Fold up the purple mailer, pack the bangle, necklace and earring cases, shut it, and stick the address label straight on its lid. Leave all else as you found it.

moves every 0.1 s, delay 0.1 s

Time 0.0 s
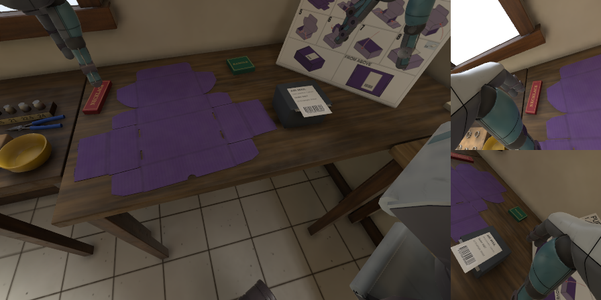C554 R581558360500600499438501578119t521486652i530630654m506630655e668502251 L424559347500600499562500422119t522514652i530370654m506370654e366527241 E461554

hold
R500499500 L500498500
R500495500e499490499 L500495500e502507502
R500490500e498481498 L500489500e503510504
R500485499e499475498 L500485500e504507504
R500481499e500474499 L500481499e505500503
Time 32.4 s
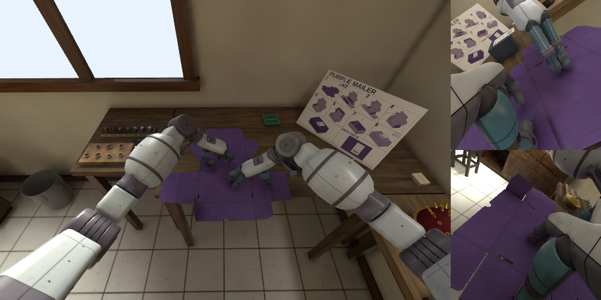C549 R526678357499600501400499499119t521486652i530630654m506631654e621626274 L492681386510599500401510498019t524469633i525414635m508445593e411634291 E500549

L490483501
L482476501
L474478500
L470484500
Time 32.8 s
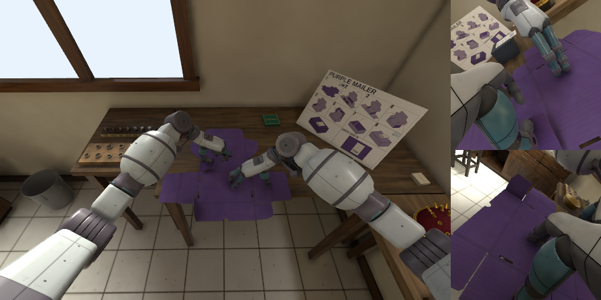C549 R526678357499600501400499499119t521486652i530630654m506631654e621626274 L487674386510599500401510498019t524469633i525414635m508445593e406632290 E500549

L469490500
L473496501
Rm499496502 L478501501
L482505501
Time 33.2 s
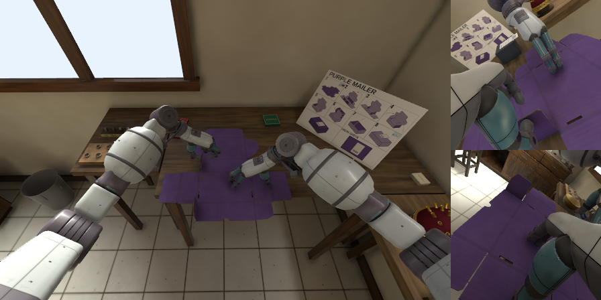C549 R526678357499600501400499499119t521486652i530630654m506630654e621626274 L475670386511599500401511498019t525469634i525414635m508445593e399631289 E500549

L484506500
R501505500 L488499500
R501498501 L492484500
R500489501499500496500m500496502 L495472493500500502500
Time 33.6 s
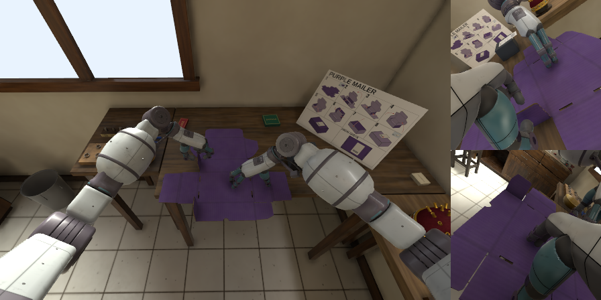C549 R526678357500600501400500498119t521486652i530630654m506630655e621626274 L470670385511599500401511498019t525469634i525414635m508445593e396630287 E500549

R500479501 L495468479500500504500
R500471500m500501499 L496470465500500506500
R500467499m500503498 L495473457499500507500
R500471499 L496477459499500507500
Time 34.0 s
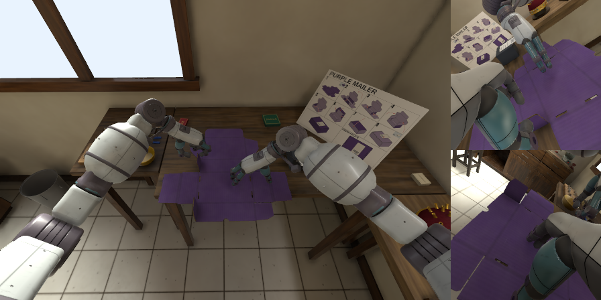C549 R526671357502600500400502498119t521486652i530630654m505627656e622623276 L467659378506600501400506498019t525469634i525414635m508445593e390628284 E500549

R500480499 L497482467499500506500
R500490500 L498489478
L499496490
hold
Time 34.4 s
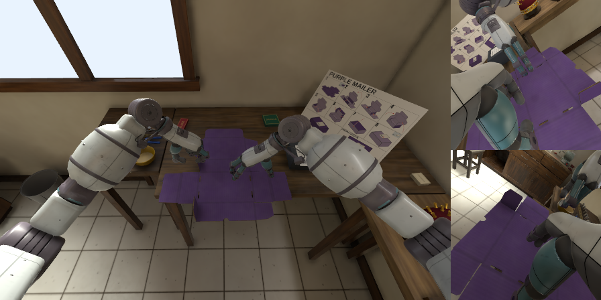C549 R526661357503600500400503499119t521486652i530630654m505630654e623621278 L466650364497600501400497498019t525469634i525414635m508445593e382627279 E500549

hold
hold
hold
hold
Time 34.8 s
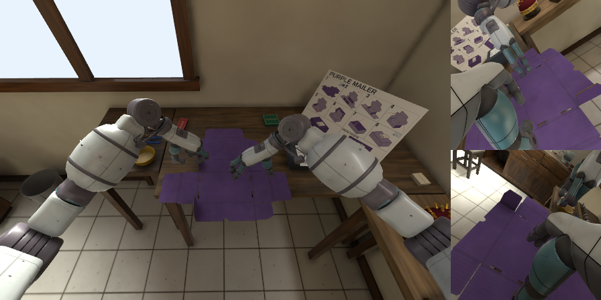C549 R526661357503600500400503498119t521486652i530630654m505630654e623621278 L466650364498600500400498498019t525469634i525414635m508445593e382627279 E500549

L500501499
L501502498
hold
hold
L500500500
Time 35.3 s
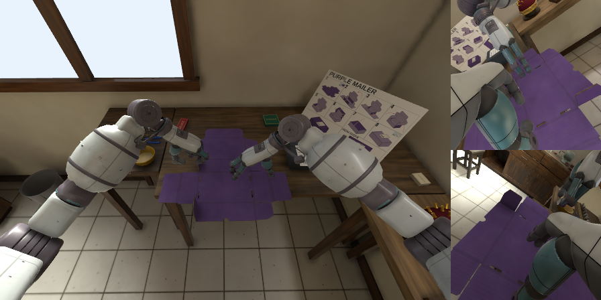C549 R526661357503600500400503498119t521486652i530630654m505630654e623621278 L466650363498600500400498498019t525469634i525414635m508445593e382627278 E500549

R500501500
hold
Ri499500500m500492500
Ri496500500m500469494
Ri493500499m501439471
Ri493500499m503436445
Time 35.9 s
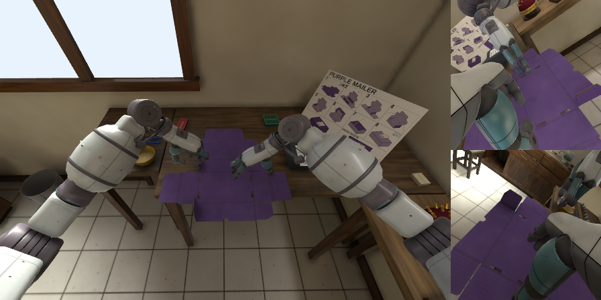C549 R526662357503600500400503498113t521486652i527630653m505609652e623621278 L466650363498600500400498498019t525469634i525414635m508445593e382627278 E500549

Rm503459451
Ri498500500
Rm500497491
Rm500499493
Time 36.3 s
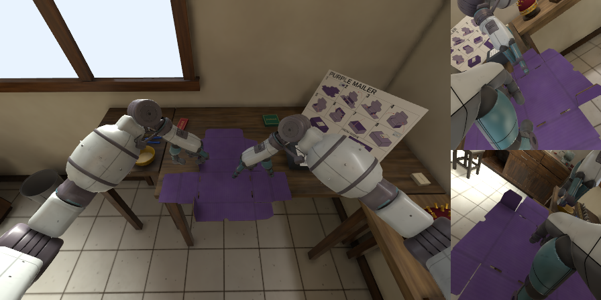C549 R526662357503600500400503498086t521486652i522630653m508555598e623621278 L466651363498600500400498498019t525469634i525414635m508445593e382627278 E500549

R501501499t500502501i500498501 L500502499
R505503494500500504500t500505501i500495501 L503508496
R510506487500500509500t500508502i500492502 L507516491
R516510481499500514500t500510501i500491501 L511522487
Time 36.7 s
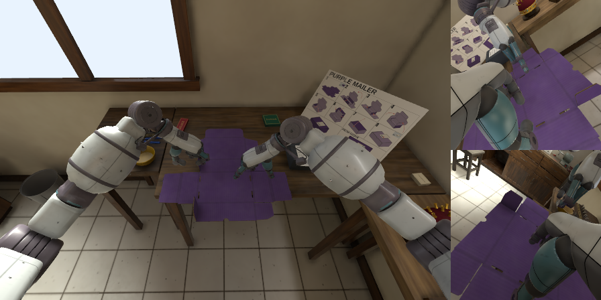C549 R527662355500600500400500498081t522489652i522626654m508555593e624621277 L467653362498600500400498498019t525469634i525414635m508445593e383627278 E500549

R519511478499500516500t500511501i500490501 L512524485500500501500
R521513475500500518500t500509500i500489500 L510521487
R522514473500500520500t500505499i500489500 L508517490
R523515472500500521500t500502498i500489499 L504510495
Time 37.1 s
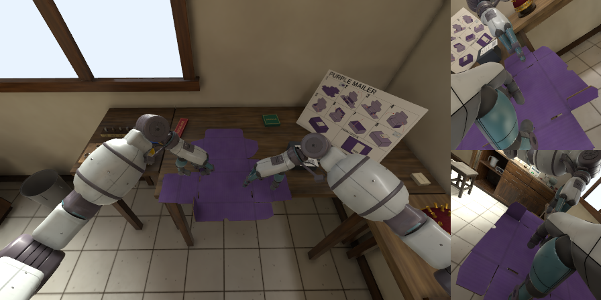C549 R534667345473596500404473498060t522502654i522611655m508555593e633624256 L471662357497600500400497498019t525469634i525414635m508445593e384631273 E500549

R522514474499500520500t500504499i500490494
R520513477499500518500t500508500i501490488
R516512480499500515500t500509499i502490484
R512511483499500512500t500510493i502491486
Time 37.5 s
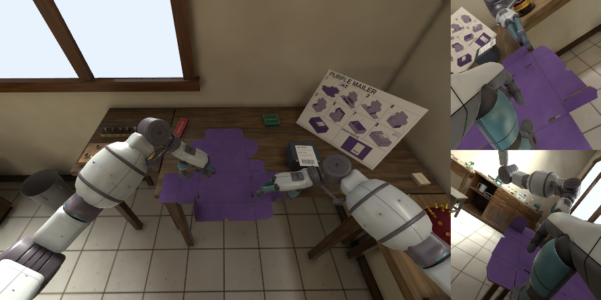C549 R540671336452588499412452499048t522508653i523598646m508555593e635626243 L471663356497600500400497498019t525469634i525414635m508445593e384632272 E500549

R509508487500500509500t501511486i502491492
R506505493500500505500t502511481i501497497
Rt502509486i501497499
Rt501509493i500497500
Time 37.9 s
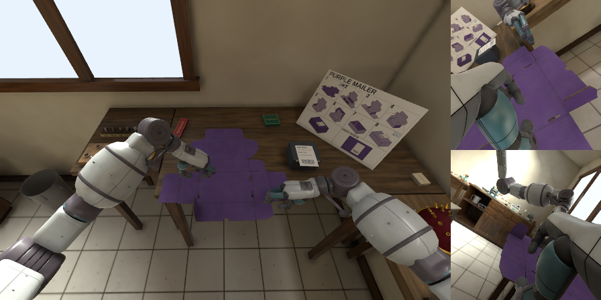C549 R544673332443582500418443499028t524523635i525589635m508555593e635628235 L471663356497600500400497498019t525469634i525414635m508445593e384632272 E500549

Rt500503498i500497500
hold
Rt500500499 Li500500501
Rt500503500 Lt500503504i499495507m500500505
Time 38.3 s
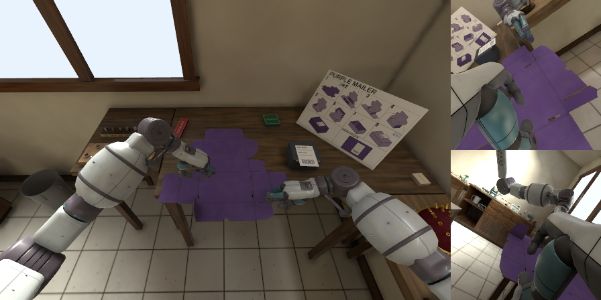C549 R543673332443582499418443499023t524527633i525586635m508555593e635628235 L471663356497600500400497498019t525469634i525414635m508445593e384632272 E500549

Rt500501500i500498500 Lt500514515i500482517m499496525
Rt500501500m501500497 Lt501530519i501467518m498470551
Rt500501499i500498499m501499496 Lt500538514i503464510m498442553
Rt500502499 Lt497530504i505476502m499431535
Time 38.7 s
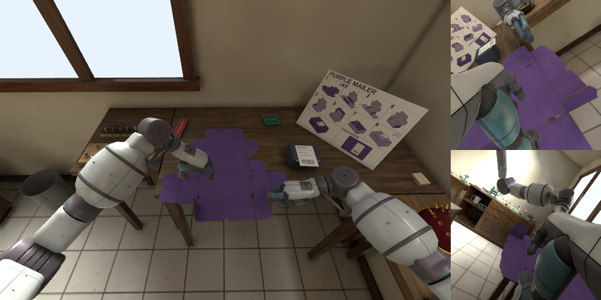C549 R543673332443582499418443499020t524529633i525584635m509554590e635628235 L471663356497600500400497498076t525497653i525381655m506420643e384632272 E500549

Rm500500496
Lt497506498i503498499m500476501
Rm500501497 Lm500492500
hold
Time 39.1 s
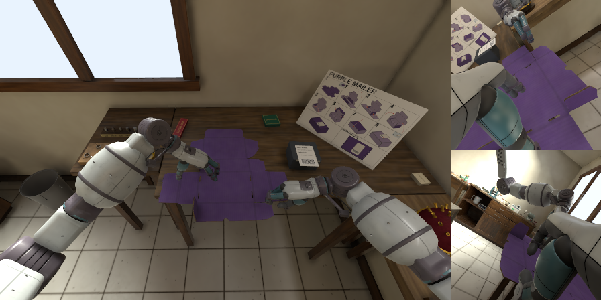C549 R543673332443582499418443499018t524531632i526584634m509555586e635628235 L471663356497600500400497498119t521513652i530375655m506371655e384632272 E500549

Rt500500501i499502501m500500507
Rm500500507
Ri500502501
Ri500501500
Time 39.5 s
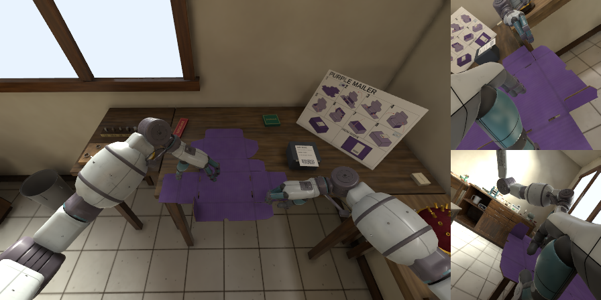C549 R543673332443582499418443499019t524531633i525586635m509555593e635628235 L471663356497600500400497498119t521513652i530376655m506370655e384632272 E500549

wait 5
R500504499 L500511500
R500509499 L500523500
R500514499 L500531499
R499514501 L500528500
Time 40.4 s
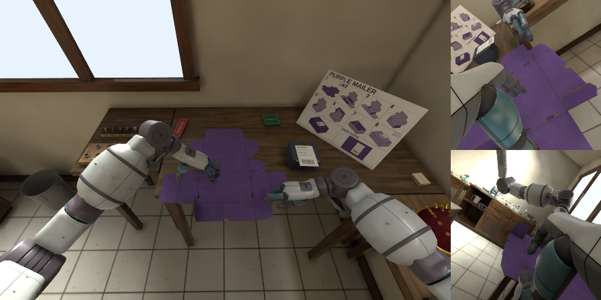C549 R544675331443582499418443499019t524531633i525586635m509555593e634629234 L471668356497600499400497498119t521513651i530376655m506370655e384633271 E500549

R500514501 L500523500
R500515500 L500518500
R500514500500500500500 L500514500
R500513500 L501512500
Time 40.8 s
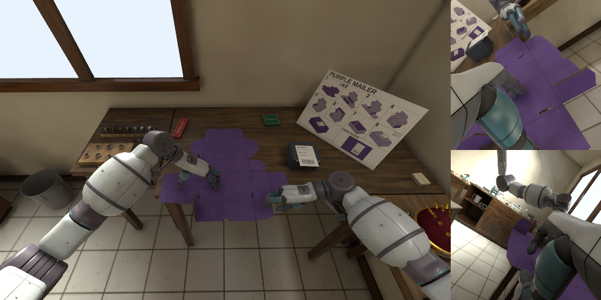C549 R543682331443582499418443499019t524531633i525586635m509555593e631632234 L471678356497600500400497498119t521513651i530376655m506370655e386635268 E500549

R500511500 L500511499m499499500
R500509500
R500505501 L500509500
Lm499498501
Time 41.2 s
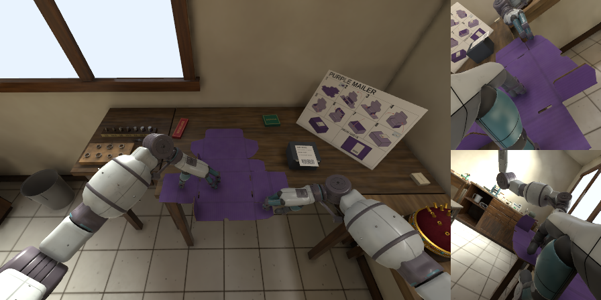C549 R543686332443582499418443499019t524531633i525586635m509555593e630633235 L472679357500600501400500498119t521513651i530376655m506371654e386636267 E500549

R501500502 Li500493498
hold
Li500493498
Li500498499m499497501
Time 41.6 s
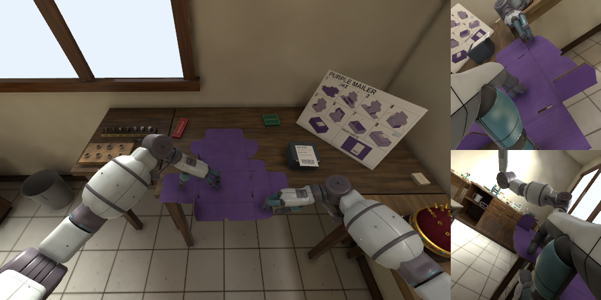C549 R543686332443582499418443499019t524531633i525586635m509555593e630633235 L472679357501600501400501498119t521513651i530371654m506371654e386636267 E500549

Lm498496502
R500499503
hold
hold
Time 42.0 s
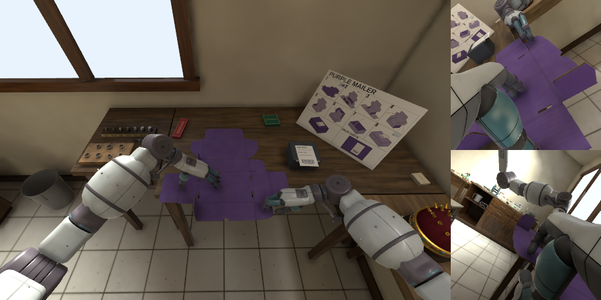C549 R543686332443582499418443499019t524531633i525586635m509555593e630633235 L472679357501600501400501498119t521513651i530370653m506371655e386636267 E500549

R501500502 Lm498495500
hold
hold
R500500501
Lm498494500
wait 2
R492502500
R484502500
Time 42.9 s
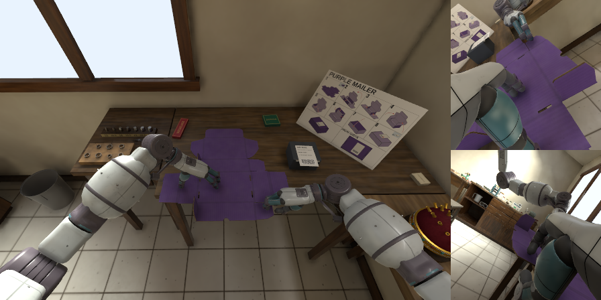C549 R543685332443582499418443499019t524531633i525586635m509555593e630633235 L471679357501600501400501498119t521513651i530370653m506371654e386636267 E500549

R479501500500500498500
R481498501500500496500e500499506 Lm498493500
R487492501500500495500
R494485502500500493500
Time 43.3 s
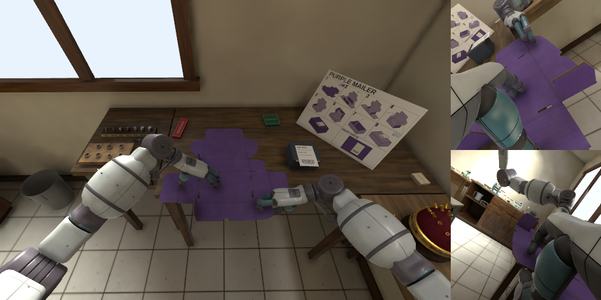C549 R536685332446584499416446499019t524531633i525586635m509555593e629633237 L472679357501600501400501498119t521513651i530370653m506370654e386636267 E500549

R497481501500500490500
R495478501500500487500 Lm498494501
R489478501500500485500 Lm498496501
R484478502500500484500 Lm498497501
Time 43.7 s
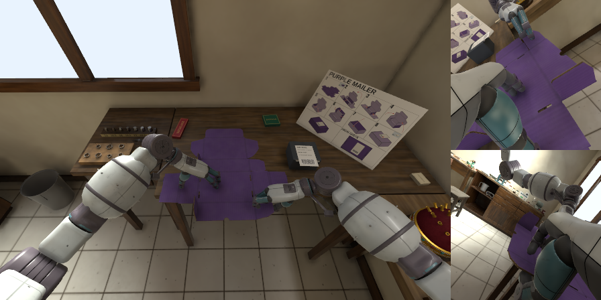C549 R534678332459591499409459499020t524530634i525586635m509555593e634627242 L471679357501600501400501498119t521513651i530370653m505367654e385636267 E500549

R478481501500500486500
R475483501501500488500 Lm499499501
R471488500500500491500 Lm499500501
R469493500500500492500 Lm499501501
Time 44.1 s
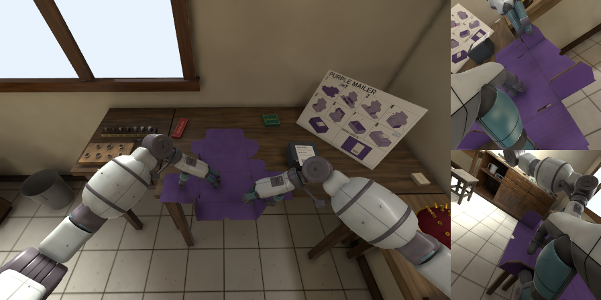C549 R526671332478597500403478499020t524530634i525586635m509555593e633626252 L472679357501600501400501498119t521514651i530370653m505366654e386636267 E500549

R467501500500500494500
R467507501500500495500 Lm499502501
R470514501500500496500t501500499
R475519500500500496500 Lm500503501
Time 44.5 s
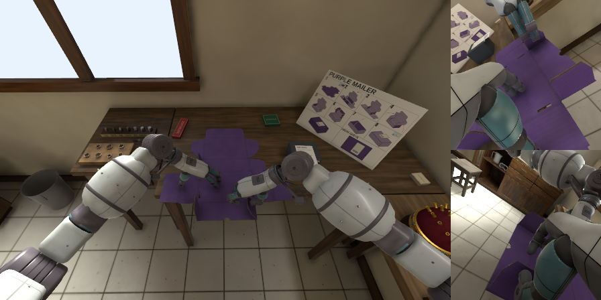C549 R513672332486599499401486499020t524530633i525586635m509555593e625631259 L472679357501600501400501498119t521514651i530370653m505367654e386636267 E500549

R480523500500500497500
R485524500 Lm500504501
R491519500
R496511500 Lm500505501
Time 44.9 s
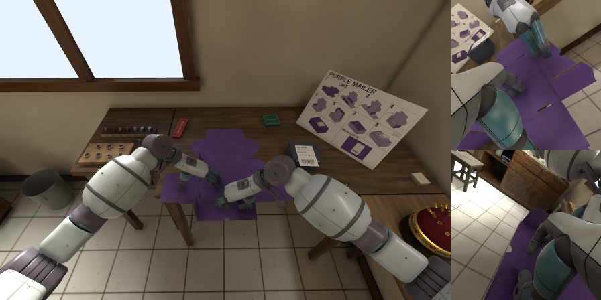C549 R506681331490599499401490499020t525530632i525586635m509555593e619635260 L472679357501600501400501498119t521514651i530370653m505367654e386636267 E500549

Rt499500501
R501500501 Lm500506502
R507488501
R515475502
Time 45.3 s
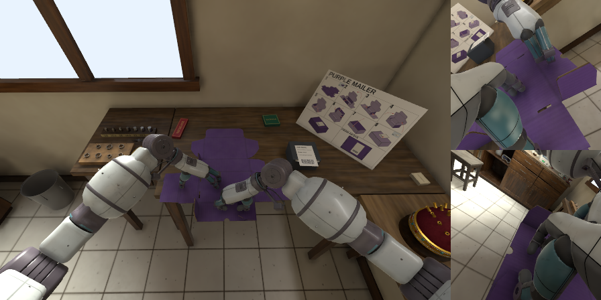C549 R506681331490599500401490499019t524531633i525586635m509555593e619634260 L472679357501600501400501498119t521514651i530370653m505368654e386636267 E500549

R524471502t499499501 Lm500507502
R529477502
R531487501 L499508499m500508502
R530493501t501500500
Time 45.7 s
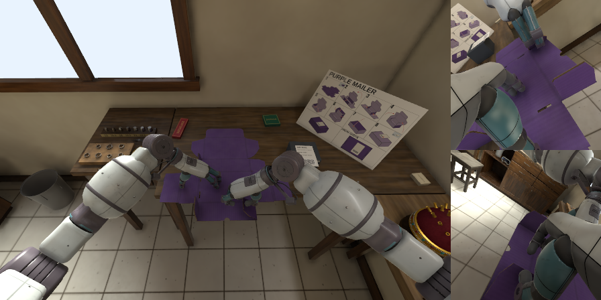C549 R515671332489599500401489499020t524530634i525586635m509555593e628628259 L472679357501600501400501498119t521514651i530370653m505368654e386636267 E500549

R525499501 Lm501508503
R520502502
R516505501 Lm501509503
R514504501
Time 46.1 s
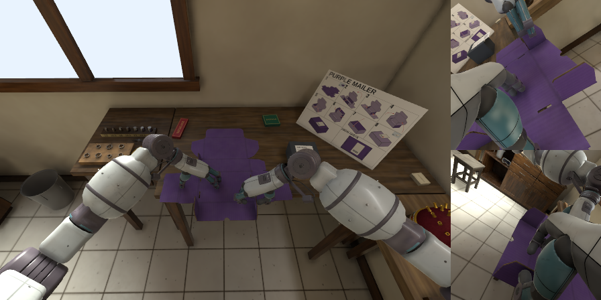C549 R525670332489599500401489499020t524530634i525586635m509555593e633624255 L472679357501600501400501498119t521514651i530370653m506368654e386636267 E500549

R511490501500500500500
R510477501501502502500 Lm501510502
R517482502503510507500
R528499501504518513500
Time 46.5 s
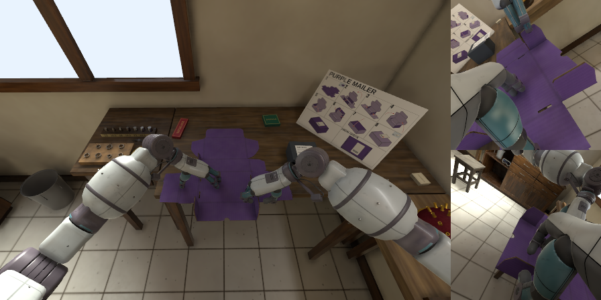C549 R529665332487599501401487501020t524530634i525586635m509555593e638620251 L472679357501600501400501498119t521514651i530370653m506368654e386636267 E500549

R535510501505522516500e530481442
R535512501506522517500e526481441 Lm500511502
R534513502506522517500
R532516501506523517500e507496441
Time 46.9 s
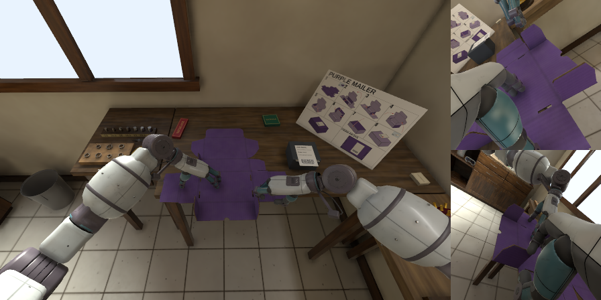C549 R541668333469594514410466527020t524530634i525586635m509555593e648614229 L472679357501600501400501498119t521514651i530370653m506369654e385636268 E500549

R532518502507523517500e500502444
R530526504508523517500e480522441
R528536506508522517500e458542440
R520539506507518513500e444551449 Lm501511502
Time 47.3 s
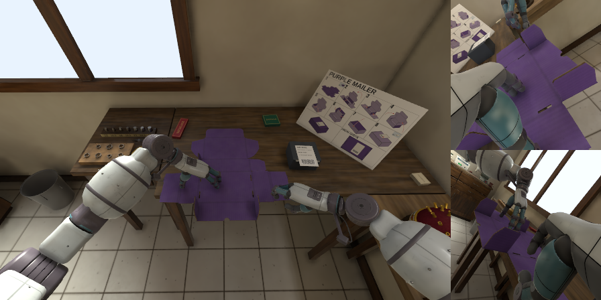C549 R552673335456584531429446545020t524530634i525586635m509555593e646616212 L472679357501600501400501498119t521514651i530370653m505369654e386636267 E500549

R511535506506512508500e446545465
R503522504504507504500e465528482 Lm501511502
Re486511493
R500503501 Lm501512502
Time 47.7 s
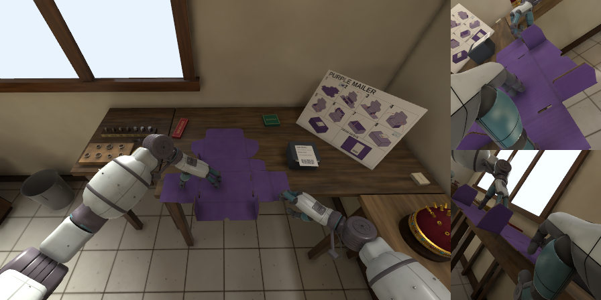C549 R557685337451574546447433552020t525530634i525586635m509555593e627633197 L472679357501600501400501498119t521514651i530370653m506369654e386636267 E500549

R500501501
hold
hold
hold
R499501500
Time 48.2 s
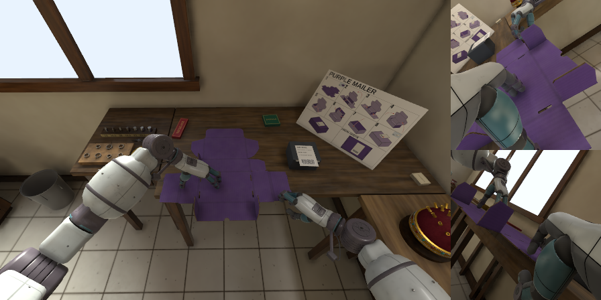C549 R557685337452574547447433552020t525530634i525586635m509555593e626633197 L472679357501600501400501498119t521514651i530370653m506369654e386636267 E500549

hold
R499501500
hold
hold
Lm501513502
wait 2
R501500511 Lm501513503
R502500521
R501499530
